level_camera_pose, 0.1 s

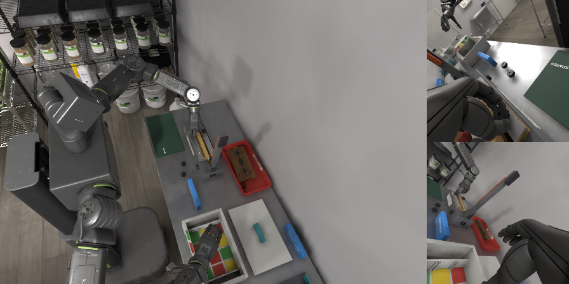R 42 936 266, 17 89 42, 34 -45 83, 81, tips 13 -11 103, 18 89 104, 3 89 105, -11 90 102, -24 88 86. L -37 1043 827, 0 100 2, -12 -1 99, 16, tips 14 -27 104, 20 -54 106, 6 -56 105, -8 -36 47, -18 -35 42. Base. Camera 1978, 5 80 59, 100 -7 0
R510734317517589542534455583081t500500500i500500500m500500500r500500500l500500500 L491761457500600502488499599016t500500500i500500500m500500500r500500500l500500500 B500500500

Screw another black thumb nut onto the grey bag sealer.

L491761457500600500522500598002t500501500i500501500m500501500l501501501
